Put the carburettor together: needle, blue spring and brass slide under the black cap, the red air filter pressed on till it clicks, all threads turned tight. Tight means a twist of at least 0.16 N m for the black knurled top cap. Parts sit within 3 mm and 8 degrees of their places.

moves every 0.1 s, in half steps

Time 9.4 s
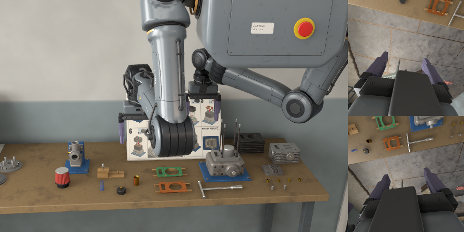C522 R528652612500600500599500512094e596613554 L476658575500600500599500512094e502611488

hold
hold
Re506498510
Re509498518
Re507498519
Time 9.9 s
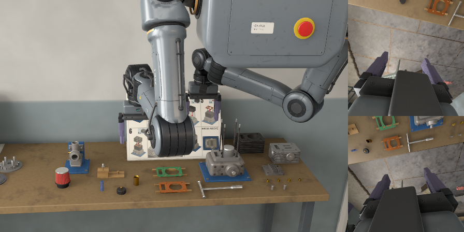C522 R528653612500600500599500512094e597613556 L476658575500600500599500512094e502611488

Re505496519
Re504494520
Re502494521
hold
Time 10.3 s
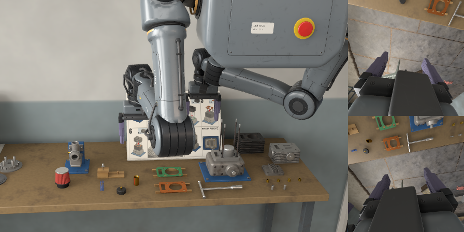C522 R528653612500600500599500512094e598612560 L476658575500600500599500512094e502611488

hold
hold
B503501498
B511506491
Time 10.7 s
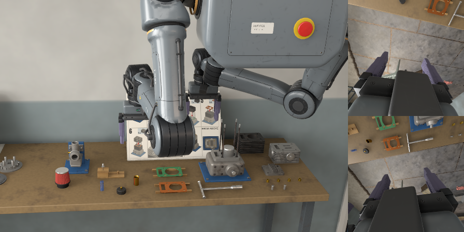C522 R528653612500600500599500512094e598612561 L476658575500600500599500512094e502611489

B521512481
B532517471
B542521463
B549524458
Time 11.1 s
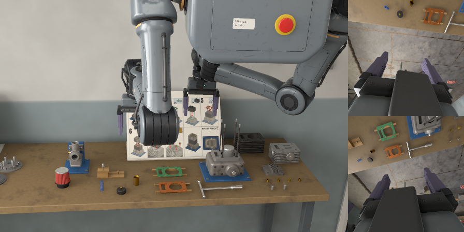C522 R528653626500600500600500504094e593612570 L473658594500600500600500504094e491611506

B554526454
B556526452
B555526452
B551525455
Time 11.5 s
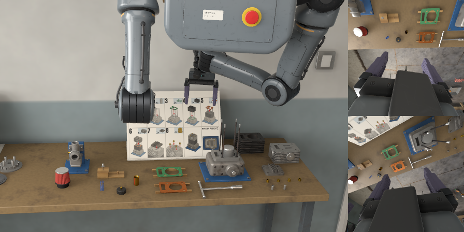C522 R530652654500600500599500489094e586612587 L471658629500600500599500489094e476611539

B546523460
B538519467
B528514475
B518509484
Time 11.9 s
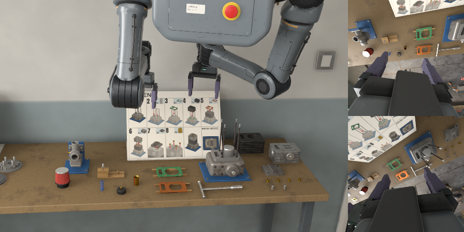C522 R534652672500600500598500478094e583612600 L473658655500600500598500478094e468611564

hold
hold
hold
hold
